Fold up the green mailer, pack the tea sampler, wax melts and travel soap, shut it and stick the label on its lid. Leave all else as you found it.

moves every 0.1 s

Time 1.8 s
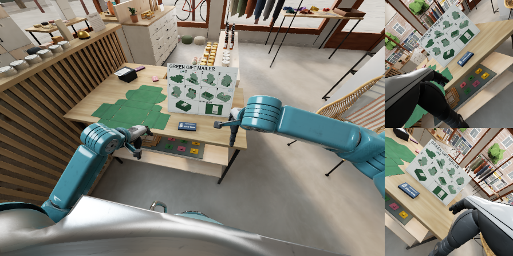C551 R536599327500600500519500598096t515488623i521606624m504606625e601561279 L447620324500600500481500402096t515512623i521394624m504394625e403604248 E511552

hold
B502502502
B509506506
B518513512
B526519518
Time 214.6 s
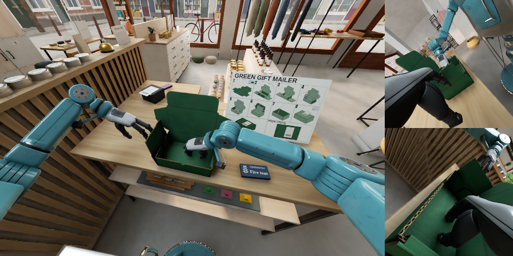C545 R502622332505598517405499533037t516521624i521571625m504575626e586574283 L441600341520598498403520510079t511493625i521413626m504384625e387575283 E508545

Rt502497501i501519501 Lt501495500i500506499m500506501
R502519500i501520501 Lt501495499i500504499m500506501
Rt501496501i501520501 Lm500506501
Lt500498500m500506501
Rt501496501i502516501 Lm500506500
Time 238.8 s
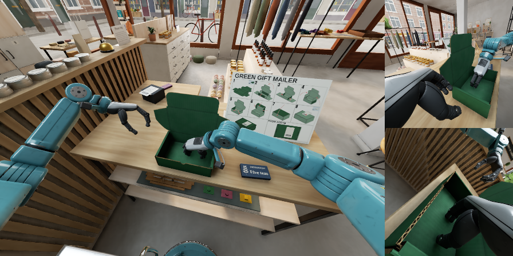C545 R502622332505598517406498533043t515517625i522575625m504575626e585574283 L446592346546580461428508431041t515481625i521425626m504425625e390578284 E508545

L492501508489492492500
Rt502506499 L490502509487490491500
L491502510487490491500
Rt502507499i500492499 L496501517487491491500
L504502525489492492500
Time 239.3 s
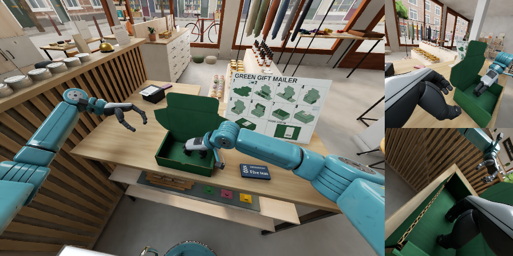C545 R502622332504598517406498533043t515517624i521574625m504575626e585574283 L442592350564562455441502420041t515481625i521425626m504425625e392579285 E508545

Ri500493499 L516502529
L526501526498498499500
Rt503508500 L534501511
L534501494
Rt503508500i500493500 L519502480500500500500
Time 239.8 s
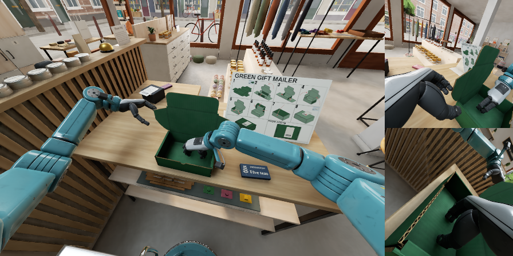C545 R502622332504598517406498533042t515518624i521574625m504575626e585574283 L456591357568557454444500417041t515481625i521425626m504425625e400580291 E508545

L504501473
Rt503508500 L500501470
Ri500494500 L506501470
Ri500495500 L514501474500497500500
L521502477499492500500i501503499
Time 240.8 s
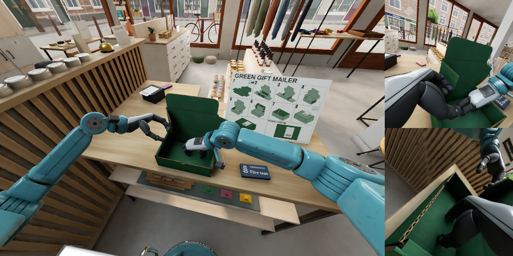C545 R502622332504598517405498532041t515518625i521574626m504575626e586574283 L472592337578558477472500404040t515481625i522427625m504425625e389589269 E508545

Ri500496499 L519501503499481500500i500499501
L518501505500481500500i500498501
Ri500496500 L516501508500482500500
L515501514500484499500i500498500
L513501519500487499500
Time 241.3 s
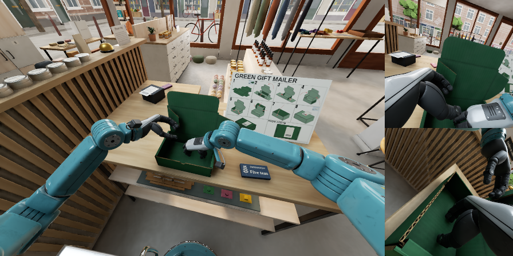C545 R502622332505598517405499533041t515519624i521575625m504575626e585574283 L481591339582557501501500400041t515481625i522426625m504425625e398598267 E508545

L508501515500493500500i500498500
hold
Rt505508499
Lm500498500
hold
Ri500496501 L496502498500504500500m500497500
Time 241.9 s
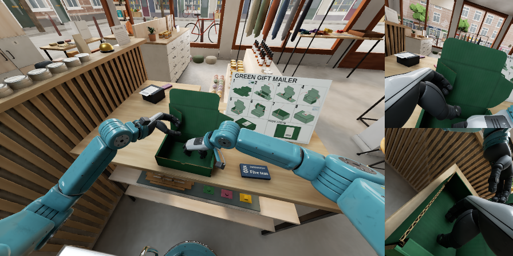C545 R502622332505598517405499532041t515519624i521575625m504575626e585574283 L483591344582557508510500401041t515481625i522425625m504426625e402600269 E508545

L488502490500511500500
L482502483500517500500
L480502480499519500500i499500500
Rt504506500 L481501478500519501500m500501500
L483500478500518503500
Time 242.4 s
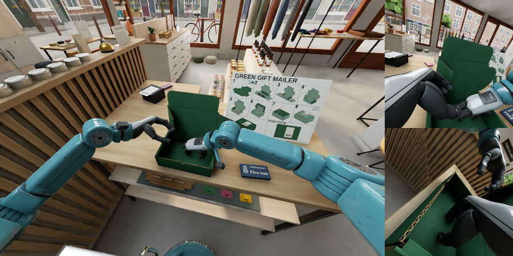C545 R502622332503598518405498532037t517522624i521574626m504575626e586574283 L475591333580558486483500401042t515481625i521425625m504424625e387589264 E508545

Rt502503501i500498500 L486500481501517506500
Rt502500501 L489500484503516508500
Rt501499501i500499500 L494500489505515510500
Rt501497501 L498501494506514511500
R506510499t500496501 L502502499507514511500
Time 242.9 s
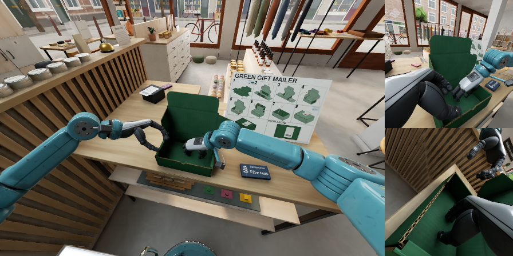C545 R502622332504598517405498532035t517524624i521574626m504575626e585574283 L470591324565570471456502410042t515481625i521425625m504425625e381581267 E508545

R507492497499502498500t500495501 L503501502508513510500
R507474496t500493501i501499500 L505500503509512510500
R503457495500502499500t498496500 L506500502510512510500
R504454494499504500500i500501500 L505501502510513510500
R508458495497506501500i500502500 L504502503510512510500
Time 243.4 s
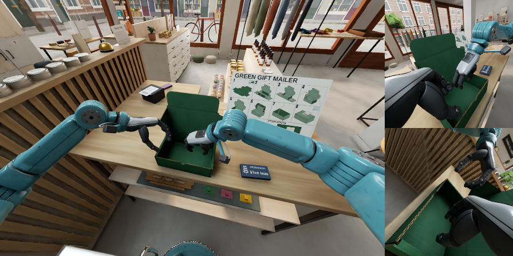C545 R504608329506599516407500536041t516518625i521574626m504575626e589567284 L471592325543586471436506424042t515481625i521425625m504425625e385579275 E508545

R515467495495508504500 L505501502510512510500
R521479495492511506500e520490493 L506501501510512511500
R526489496490513507500 L506501501509512511500
R527494496489513507500 L505502502509512510500
R527496495489513507500 L505502502510512509500
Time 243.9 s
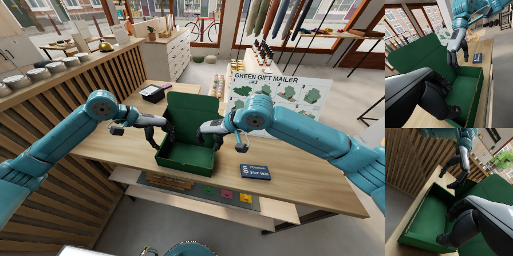C545 R515597326498600501416498554042t515518625i521575626m504575626e599563279 L473593326520596480420505441042t515481625i521425625m504425625e390577283 E508545

R527496496489514507500 L505503501510513509500
R527495496489514507500 L506504500510513509500
R526496496490513508500 L506505500510513508500
R525496497491513509500 L506507499510514506500
R522497498491513510500 L507508499511515504500
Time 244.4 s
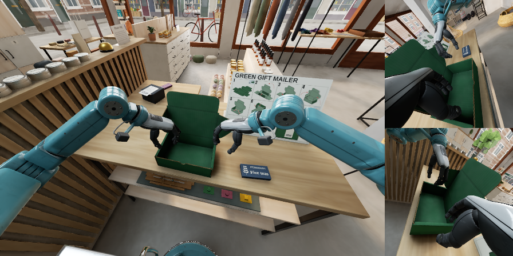C545 R528594323482597485432498573042t515518625i521575626m504575626e609564269 L475595327503600496407501462042t515481625i521425625m504425625e394577288 E508545

R520498499492513511500 L508510499511515502500
R517500500493512512500 L507511500510515502500
R516500500494512513500 L507511499510515502500
R516500501494512513500 L507511499510515502500
R515500500494512513500 L507514500510515502500
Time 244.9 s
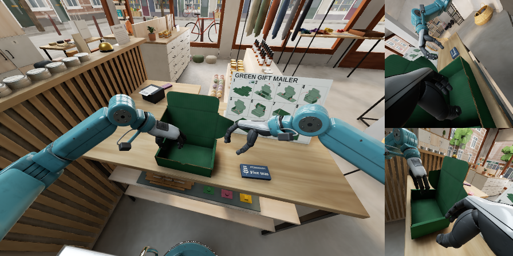C545 R536593323457588480451495587042t515518625i521575626m504575626e617566258 L479601327501599515401502490042t515481625i521425625m504425625e396578288 E508545

R515500500494512513500 L508520502509515502500
R515500500494512513500 L508527505506512502500
R515500500494512513500 L507534508501507501500
R515500500494511513500 L505536510498502500500
R514500500494511513500 L504534509498500500500
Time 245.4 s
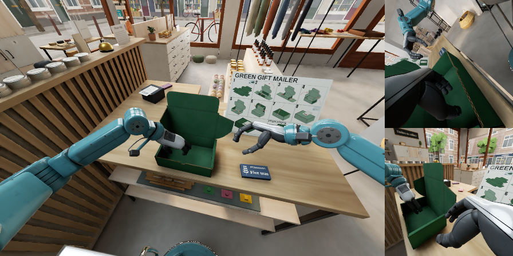C545 R543592323433573484472496596042t515518625i521575626m504575626e622567247 L482615330502598522400500507042t515481625i521425625m504425625e400583287 E508545

R514501500494512513500 L503529505
R514500500495512513500 L502524502499500500500
R512500499496510510500 L500517500
Li501498501
hold
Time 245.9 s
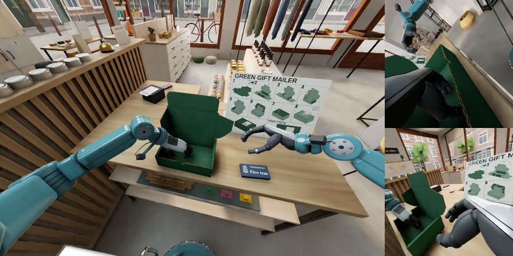C545 R549592323419558492490500599042t515518625i521575626m504575626e625567240 L484622332503598521400501507041t515482624i520427625m504425625e402586287 E508545

Li501497501
R500501502 Li501496501
R500501505
R499501520499500501500 Lt501498500i502495501
R497500535e487509528
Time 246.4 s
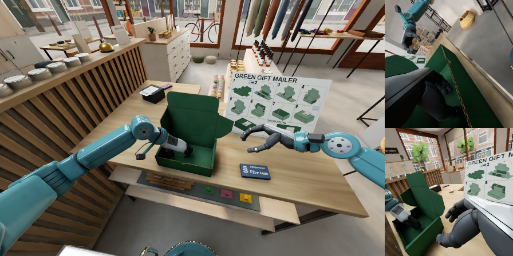C545 R549592326419558491490500599042t515518625i521575626m504575626e624568242 L484622332503598521400501507041t515482624i521427625m504425625e402586287 E508545

R487501537500500500500 Li502494501
R477501529
R471501512 Lt500498500i501494502
R473500497 L498515500t500498500i501494502
R480501484 Li501493502
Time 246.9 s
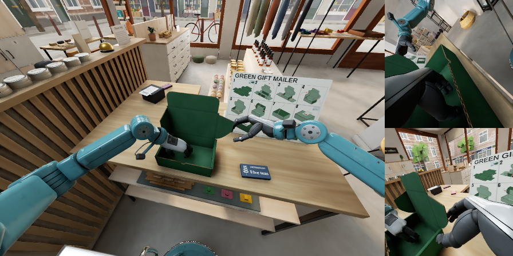C545 R538592336419558491489500599042t515518625i521575626m504575626e617572254 L484622332503598521400502507041t515482624i521427625m504425625e402586286 E508545

R486501477
R484501476 Lt500497500
R478501479499502500500i500498500 Li501491501
R471501485499505500500
R468501491500508500500
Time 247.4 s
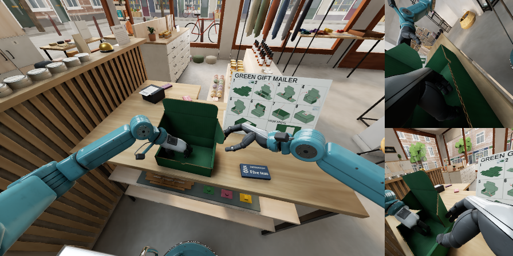C545 R528592325419558495494501600043t515518625i520577626m504575626e618573251 L484622332503598521400502507041t515482624i521427625m504425625e401586286 E508545

R468501497500512500500i501496499 Lt500497500i502490501
R470501503500515500500i501497499
R475501508500518501500
R480501511500519501500
R483501512500519500500i500501501 Li501490501
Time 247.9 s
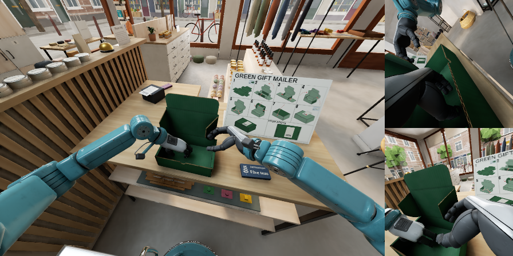C545 R514592327420557518521500598041t515518625i521572625m504575626e605588255 L484622332503598521400502507041t515481624i521426625m504425625e401586287 E508545

R484501512500519500500i500502501
R486501513500519500500i500503501e462519511
R489501515500518500500
R493502519499515499500i500503500 Lt499498500
R496502521499512499500 Li501489501
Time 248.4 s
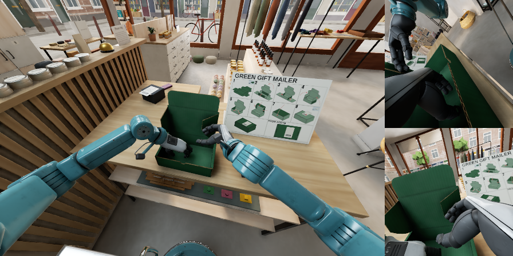C545 R509592334430557542551500586041t515518625i521574625m504575626e586598260 L484622333503598521400502507041t515481624i521426625m504425625e401586287 E508545

R499502516 Li501489502
R500502508500502500500
Ri500499500 Li502489502
Rm499502500 Lt500499500
Li502488501
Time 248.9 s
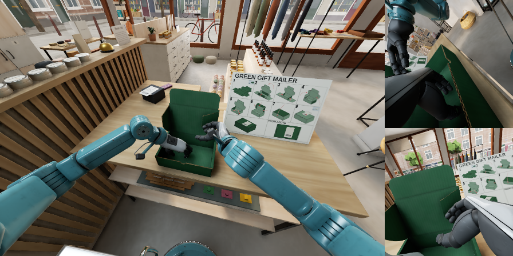C545 R508592338432558546556500583041t515518625i521575625m504574625e583598262 L484622333504598521400502507040t515481624i521426626m504425625e401586286 E508545

R502501496500496500500t500504500i500496500m500498500
R506501485500488500500t500509498i500495499 Li502487501
R508501476499482500500t501521495i500487497m500493498
R508501471499480501500t503531490i499481495m500489497e541486483 Lt500500501
R506501470499480499500t502522493i499486496e538482486
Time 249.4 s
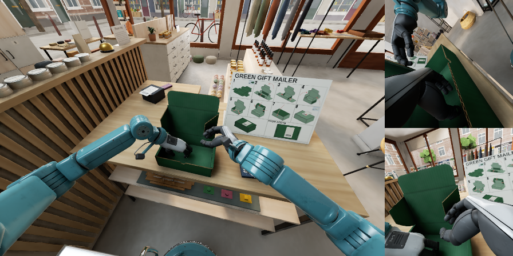C545 R510592330425558533540500591020t516532622i521565623m504569624e595595256 L484622333504598521400502507040t515481624i521426626m504425625e401586286 E508545

R504501471499481496500t499485504i500510503m500504502e533480491
R503497475498483493500i501514504
R502492479497486489500 Li501487500
R501481484497491485500 Lt499501500i501486501
R501467491497499483500
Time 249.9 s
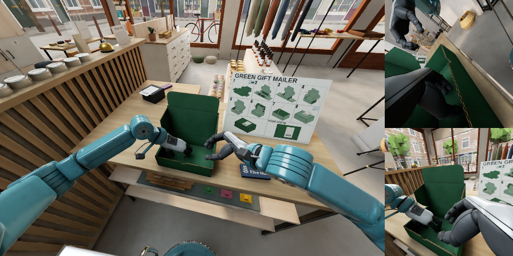C545 R512590315427568509512500599031t515524624i521570625m504570625e606584259 L483622333503598521400501507040t515480625i521425625m504425625e401586287 E508545

R500459499499504482500 Lt500502500i501487501
R499459507501507482500e472462553
R498463514504508483500
R497467521507508484500
R496470524509507484500e473458531
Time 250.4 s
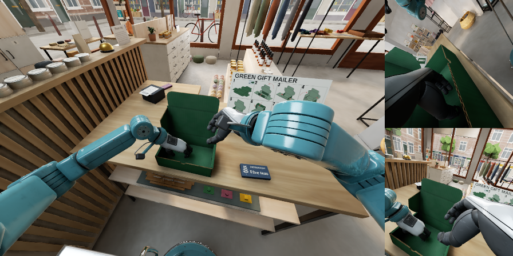C545 R512569318455588518521491597033t515522624i521571625m504571625e592566283 L484622332503598521400502507041t515481625i521424626m504425625e401586286 E508545

R495471525509507484500e479448526 Lt500502499
R495472525509507484500e482441520 Li501488500
R495472525509507484500e482439514
R495473526509507484500e480442509
R495475527509507484500e478447505 Lt501498501i500499501m500501500
